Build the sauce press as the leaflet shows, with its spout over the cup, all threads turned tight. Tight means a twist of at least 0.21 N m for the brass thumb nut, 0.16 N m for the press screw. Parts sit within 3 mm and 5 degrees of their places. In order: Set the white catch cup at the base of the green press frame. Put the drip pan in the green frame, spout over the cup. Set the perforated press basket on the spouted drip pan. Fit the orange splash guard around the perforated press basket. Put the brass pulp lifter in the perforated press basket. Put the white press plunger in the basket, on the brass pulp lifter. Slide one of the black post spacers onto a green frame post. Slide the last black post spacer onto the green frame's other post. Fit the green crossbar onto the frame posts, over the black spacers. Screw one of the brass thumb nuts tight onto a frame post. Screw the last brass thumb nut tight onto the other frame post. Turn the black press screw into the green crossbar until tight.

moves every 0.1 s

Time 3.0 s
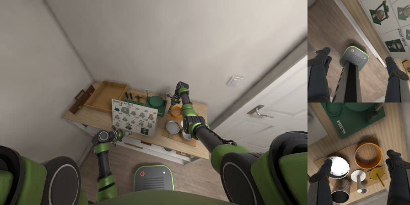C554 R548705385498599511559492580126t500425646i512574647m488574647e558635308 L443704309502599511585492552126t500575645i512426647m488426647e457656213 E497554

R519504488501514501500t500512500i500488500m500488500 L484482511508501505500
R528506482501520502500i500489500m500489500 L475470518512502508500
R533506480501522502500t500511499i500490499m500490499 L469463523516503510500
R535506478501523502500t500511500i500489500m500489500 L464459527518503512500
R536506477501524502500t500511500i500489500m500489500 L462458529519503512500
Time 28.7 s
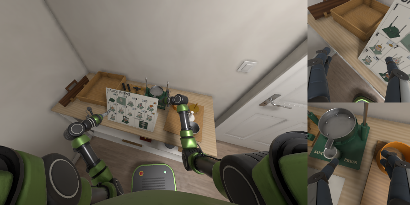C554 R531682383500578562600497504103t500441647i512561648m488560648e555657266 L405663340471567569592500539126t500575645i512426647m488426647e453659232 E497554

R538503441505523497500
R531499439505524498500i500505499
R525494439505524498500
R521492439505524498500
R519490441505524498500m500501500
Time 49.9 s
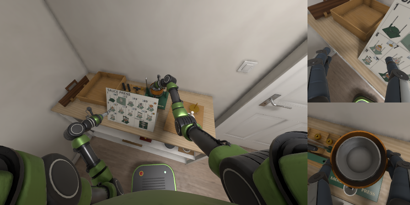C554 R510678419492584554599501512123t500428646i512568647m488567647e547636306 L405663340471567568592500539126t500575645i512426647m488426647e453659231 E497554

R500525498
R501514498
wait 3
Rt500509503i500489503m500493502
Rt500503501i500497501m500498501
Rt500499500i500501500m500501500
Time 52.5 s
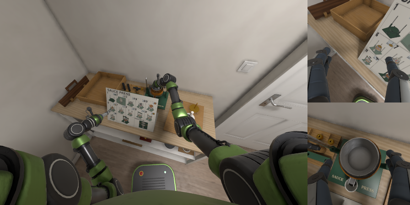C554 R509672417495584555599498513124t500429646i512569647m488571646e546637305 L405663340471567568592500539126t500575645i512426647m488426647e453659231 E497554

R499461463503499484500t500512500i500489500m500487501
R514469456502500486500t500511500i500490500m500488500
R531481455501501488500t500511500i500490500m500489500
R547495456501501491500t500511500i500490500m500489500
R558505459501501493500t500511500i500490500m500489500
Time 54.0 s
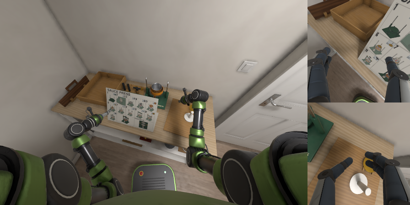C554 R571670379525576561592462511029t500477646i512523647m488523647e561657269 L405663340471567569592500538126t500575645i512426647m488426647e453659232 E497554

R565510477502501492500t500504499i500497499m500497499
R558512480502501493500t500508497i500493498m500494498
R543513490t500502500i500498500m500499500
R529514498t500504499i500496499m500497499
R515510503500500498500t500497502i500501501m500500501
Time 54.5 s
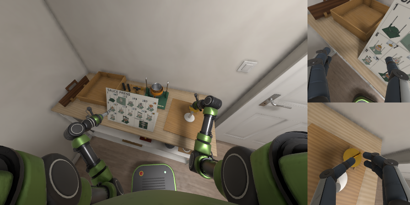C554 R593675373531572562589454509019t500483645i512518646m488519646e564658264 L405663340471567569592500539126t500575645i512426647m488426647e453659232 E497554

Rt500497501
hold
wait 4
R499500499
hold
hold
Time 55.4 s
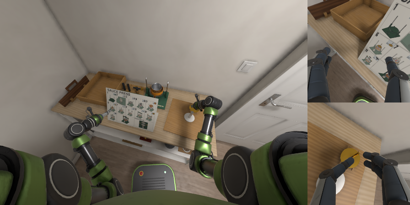C554 R595677374532572562588453509021t500480645i512518647m488519646e564657264 L405663340471567569592500539126t500575645i512426647m488426647e453659232 E497554

hold
R501505504
R503510509
R505515514
R506517516
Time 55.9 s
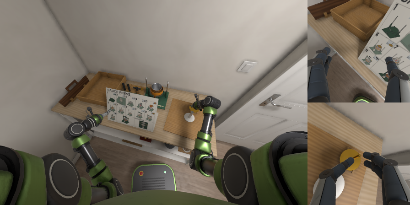C554 R596680377532572562588453509021t500480645i512518647m488519646e565657266 L405663340471567569592500539126t500575645i512426647m488426647e453659232 E497554

R505516515500501500500
R504514513
R503509508
hold
hold
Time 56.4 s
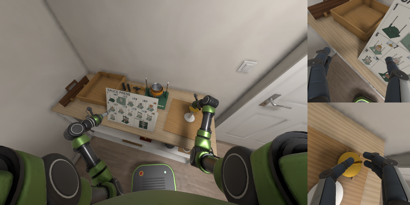C554 R597685381532572562588453508021t500480645i512518647m488519646e566656269 L405663340471567569592500539126t500575645i512426647m488426647e453659232 E497554

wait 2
Rt500505500i500495500m500496500
hold
Rt500505500i500495500m500496500
Rt500505500i500495500m500495500
Rt500505500i500495500
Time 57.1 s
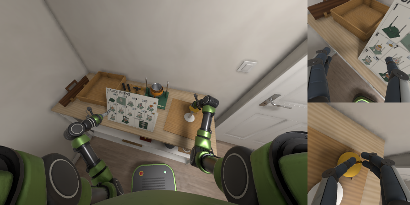C554 R597685381532572562588453508011t500486646i512513647m488514646e566656269 L405663340471567569592500539126t500575645i512426647m488426647e453659232 E497554

Rt500505500i500495500m500495500
Rt500505500i500495500m500495500
Rt500505500i500495500m500495500
Rt500501500i500497500m500499500
Rt500505497i500497498m500496498
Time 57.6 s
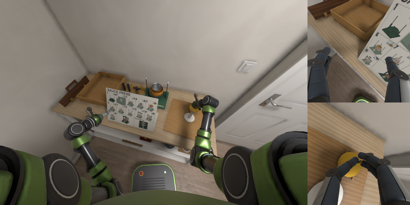C554 R597685381532572562588453508000t500491646i512506647m488511647e566656269 L405663340471567569592500539126t500575645i512426647m488426647e453659232 E497554

Rt500511494i500494496m500491496
Rt500514492i500491495m500488494
Rt500512494
Rm500487494
hold
hold
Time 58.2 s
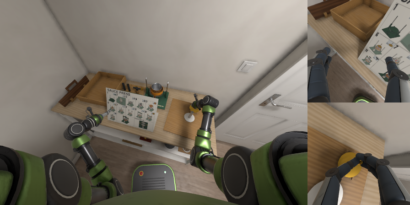C554 R597685381532572562588453508000t500494644i512502644m488510646e566656269 L405663340471567569592500539126t500575645i512426647m488426647e453659232 E497554

hold
hold
hold
hold
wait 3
R499497499
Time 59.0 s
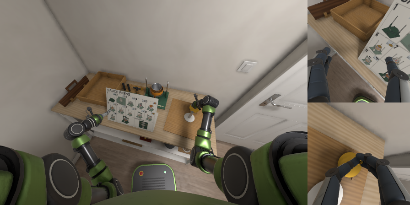C554 R597685381532572562588453508000t500494644i512502644m488510646e566656269 L405663340471567569592500539126t500575645i512426647m488426647e453659232 E497554

R498489499
R495480500501499500500
R482473502500496500500
R468470505500494500500
R453470507500492500500
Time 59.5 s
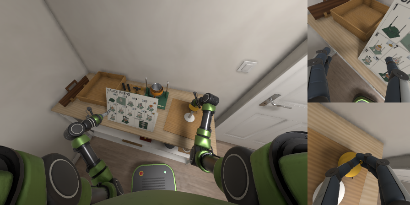C554 R592678382530572563588453511000t500494644i512502644m488510646e565656271 L405663340471567569592500539126t500575645i512426647m488426647e452659232 E497554

R444471509500490500500
R439473511500490500500t500510496m500486494
R437473512500490500500
R437473512500491500500
R437473512500492500500
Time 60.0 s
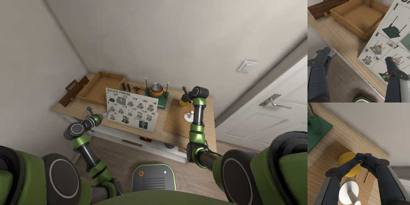C554 R568667387522572566585453523000t500494644i512501644m488509646e561654276 L405663340471567568592500539126t500575645i512426647m488426647e453659232 E497554

R437472512500492500500
R438472511500492500500
R438471511500492500500
R438472510500492501500
R438472512500492501500
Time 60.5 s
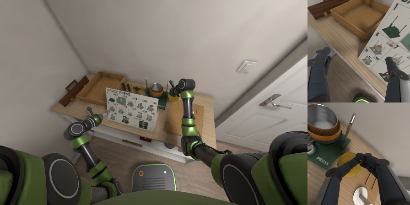C554 R543656392515572568582453532000t500493644i512501644m488509646e554651285 L405663340471567568592500539126t500575645i512426647m488426647e453659232 E497554

R439472515501492501500
R441474522501493500500
R445478530500494500500
R451483540
R458488548
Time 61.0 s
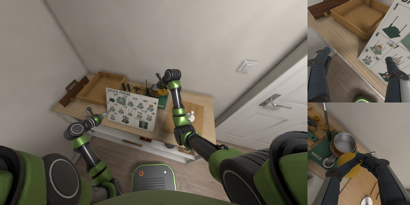C554 R519647403509572569579453539000t500494644i512501644m488509646e545642298 L405663340471567568592500539126t500575645i512426647m488426647e453659232 E497554

R466496551
R474502549500501500500
R484510536
R492514522501501500500
R497512510
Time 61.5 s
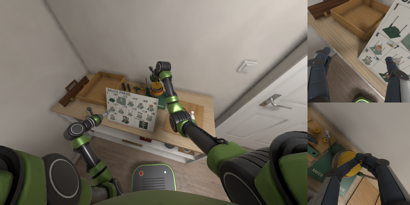C554 R509649420509572569579453539000t500494644i512501644m488509646e539630310 L405663340471567568592500539126t500575645i512426647m488426647e453659231 E497554

hold
R501502500
hold
Rm500486493
hold
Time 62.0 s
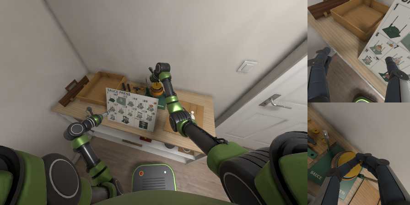C554 R508651421509572569579453538000t500493644i512501644m488509646e539630310 L405663340471567569592500539126t500575645i512426647m488426647e453659231 E497554

hold
hold
hold
R502498499
hold
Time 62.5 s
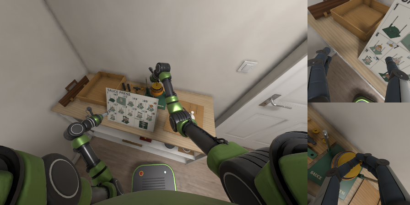C554 R508651421509572569579453538000t500493645i512501644m488509646e539630310 L405663340471567569592500539126t500575645i512426647m488426647e453659231 E497554

hold
hold
R500502498
R499505498
R499510498
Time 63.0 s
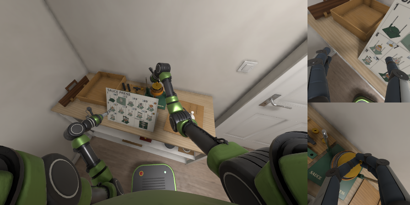C554 R508652421509572569579453538000t500493645i512501644m488509646e539630310 L405663340471567569592500539126t500575645i512426647m488426647e453659231 E497554

R499514499
R500523499
R501532499
R501538498
R501538498
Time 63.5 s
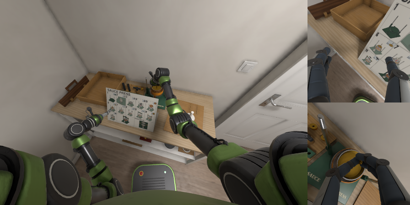C554 R508662422509572569579453538000t500493645i512501644m488509646e540632308 L405663340471567568592500539126t500575645i512426647m488426647e453659231 E497554

R501531498
R500522498
R501513498
hold
hold
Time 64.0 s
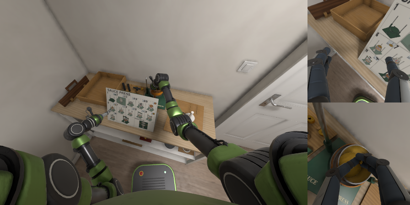C554 R508672421509572569579453538000t500493645i512501644m488509646e540634307 L405663340471567569592500539126t500575645i512426647m488426647e453659231 E497554

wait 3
R500500499t500505498i500498499m500492497
Rt500499500i500499500m500499500
Rt500498500i500502500m500501500
Rt500497500i500503500m500503500
Rt500497500i500504500m500504500
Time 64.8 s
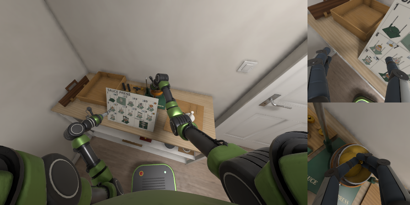C554 R508672421509572569579453538000t500491645i512503644m488512646e540634307 L405663340471567569592500539126t500575645i512426647m488426647e453659232 E497554

Rt500491500i500510501m500508500
Ri500511502
Ri500510502m500503500
Rt500497501i500507502
hold
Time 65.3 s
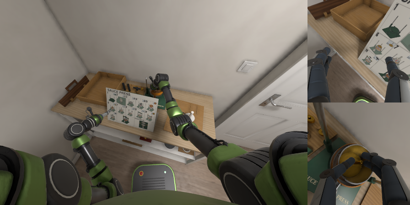C554 R508672421509572569579453538018t500482645i512516646m488518646e540634307 L405663340471567569592500539126t500575645i512426647m488426647e453659232 E497554

R501496495
R501490489
R501485483
R501483481
R502486483
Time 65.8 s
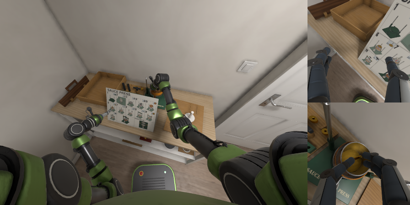C554 R508668417509572569579453538019t500482646i512517647m488517646e540637304 L405663340471567569592500539126t500575645i512426647m488426647e453659232 E497554

hold
R501496495
hold
hold
hold
R509495491500500501500t500496500i500504500m500504500
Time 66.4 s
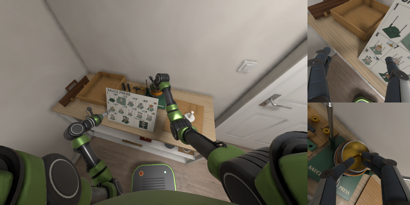C554 R508666415509572569579453538019t500482646i512517647m488517646e541638302 L405663340471567568592500539126t500575645i512426647m488426647e453659231 E497554

R519491481501500503500t500490500i500510500m500510500
R533488469501501505500
R542486461502501507500
R548486456502501508500
R550489453503501508500
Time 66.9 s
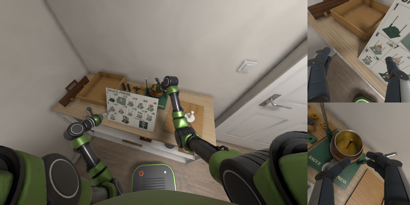C554 R521662404505571570583458537038t500472646i512526647m488527647e548646292 L405663340471567569592500538126t500575645i512426647m488426647e453659232 E497554

R552494452504502509500
R552500452504502510500
R552506452505503510500
R552510452506503511500
R551513452506504511500
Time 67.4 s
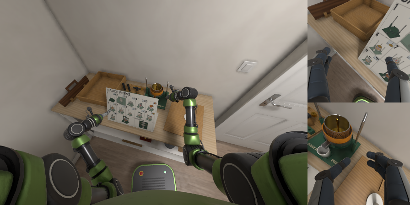C554 R541662385497567575589468532038t500472646i512527647m488527647e558656271 L405663340471567569592500538126t500575645i512426647m488426647e453659232 E497554

R550513453507504512500
R550513452507505512500
R550513452508505512500
R549512451509506513500
R548512450509506513500
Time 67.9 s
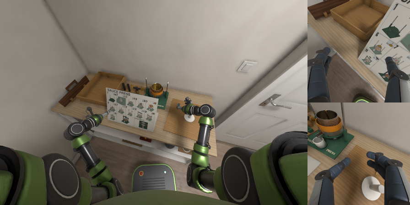C554 R562668366491557581595481524038t500472646i512527647m488527647e558660247 L405663340471567569592500538126t500575645i512426647m488426647e453659232 E497554

R547511449510506513500
R546512450510506513500
R542512456510506512500
R536513463508506511500
R525514478506504508500
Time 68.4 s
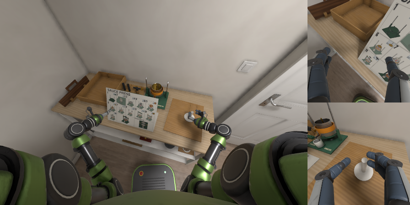C554 R580672347489544589599496515038t500472646i512527647m488527647e549659235 L405663340471567569592500539126t500575645i512426647m488426647e453659232 E497554

R515515492504503505500
R506512500
hold
hold
hold
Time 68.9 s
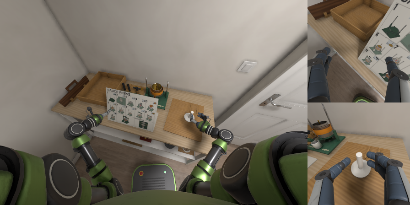C554 R584677346489540591599500512038t500472646i512527647m488527647e548659235 L405663340471567569592500539126t500575645i512426647m488426647e453659232 E497554

R500499499
hold
R500503503
R499510510
R498517516
R498521520
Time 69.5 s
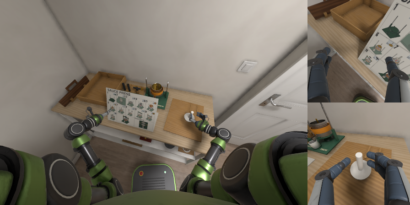C554 R583680349489540591599500512038t500472646i512527647m488527647e549659236 L405663340471567569592500539126t500575645i512426647m488426647e453659232 E497554

R497522521
R497521520
R497516516
R499509509499500500500
hold
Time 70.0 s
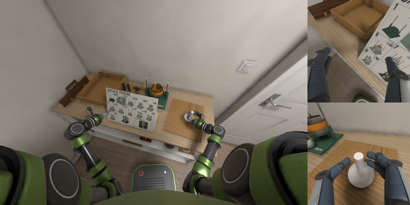C554 R582687356489541591599500512038t500472646i512527647m488527647e553660239 L405663340471567568592500539126t500575645i512426647m488426647e453659232 E497554

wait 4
R499500500
hold
hold
hold
Rt500505500i500496500m500496500
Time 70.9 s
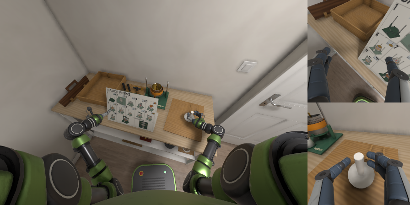C554 R582687356489541590599500512038t500472646i512527647m488527647e553660240 L405663340471567568592500539126t500575645i512426647m488426647e453659232 E497554

Rt500506500i500495500m500495500
Rt500506500i500495500
Rt500506500i500495500m500495500
Rt500506500i500495500m500495500
Rt500506500i500495500m500495500
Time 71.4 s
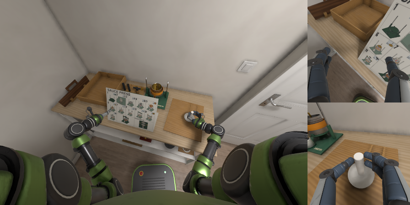C554 R582687356489541590599500512022t500481646i512519647m488520647e553660240 L405663340471567569592500539126t500575645i512426647m488426647e453659232 E497554

Rt500506500i500495500m500495500
Rt500506500i500495500m500495500
Rt500502500i500499500m500499500
Rt500505497i500496498m500497498
Rt500509495i500493497m500494497
